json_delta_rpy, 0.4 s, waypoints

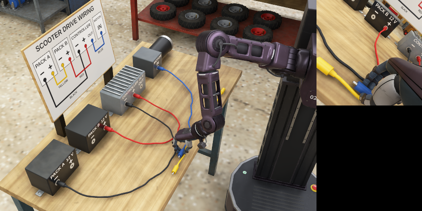R 352 -467 16, 6 -1 -100, -16 -99 0, 12, tips 13 28 103, 19 53 105, 5 53 105, -8 34 49, -18 34 45. Base. Camera 1221 -302 1072, -70 -21 -68, -28 96 0

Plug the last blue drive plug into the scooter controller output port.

{"arm": {"position": {"x": -1.1, "y": 0.4, "z": 1.7}, "rotation": {"roll": 0.0, "pitch": 0.1, "yaw": 0.0}, "grip": 0.00, "thumb": {"thumb_x": 0.9, "thumb_y": 9.0, "thumb_z": -1.8}, "index": {"index_x": 0.0, "index_y": -5.1, "index_z": -1.0}, "middle": {"middle_x": -0.9, "middle_y": -6.4, "middle_z": -2.0}, "ring": {"ring_x": -1.0, "ring_y": 1.2, "ring_z": -0.8}, "little": {"little_x": 0.0, "little_y": 1.0, "little_z": 0.0}}, "base": {"forward": -0.1, "left": 0.1, "turn_left": 0.0}}
